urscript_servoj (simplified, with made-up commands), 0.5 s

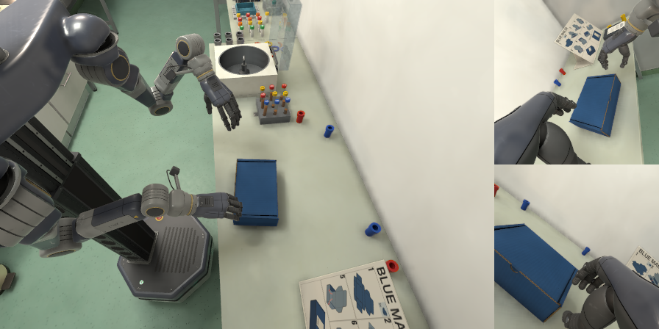R joints 26 -19 -48 119 -20 -49 8, 417 -43 128, 33 8 -94, 93 18 34, 44, tips 14 17 124, 21 76 125, 4 76 125, -13 76 122, -27 79 110. L joints 75 34 -50 124 69 -104 -26, 371 237 253, 6 -7 -100, -70 70 -9, 96, tips 15 12 123, 21 -105 125, 4 -106 125, -13 -107 122, -28 -105 102. Torso joints 646. Base. Camera 499 -353 838, -3 57 -82, 100 5 0
right: servoj([0.4481, -0.3369, -0.8415, 2.0728, -0.3563, -0.8484, 0.1385])
right: rq_move(139)
right: set_thumb([0.014, 0.017, 0.124])
right: set_index([0.021, 0.076, 0.125])
right: set_middle([0.004, 0.076, 0.125])
right: set_ring([-0.013, 0.076, 0.122])
right: set_little([-0.027, 0.079, 0.110])
left: servoj([1.3041, 0.5906, -0.8696, 2.1671, 1.1997, -1.8123, -0.4512])
left: rq_move(0)
left: set_thumb([0.015, 0.012, 0.123])
left: set_index([0.021, -0.105, 0.125])
left: set_middle([0.004, -0.106, 0.125])
left: set_ring([-0.013, -0.107, 0.122])
left: set_little([-0.028, -0.105, 0.102])
set_torso([0.646])
set_base([0.000, 0.000, 0.0000])

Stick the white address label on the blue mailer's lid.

right: servoj([0.2151, -0.4282, -0.0517, 2.1514, 0.5714, -0.7525, -0.6439])
right: set_thumb([0.015, 0.017, 0.124])
right: set_ring([-0.013, 0.077, 0.122])
left: servoj([1.3029, 0.5914, -0.8700, 2.1661, 1.1990, -1.8114, -0.4510])
left: set_index([0.021, -0.107, 0.124])
set_base([0.000, 0.000, -0.0003])
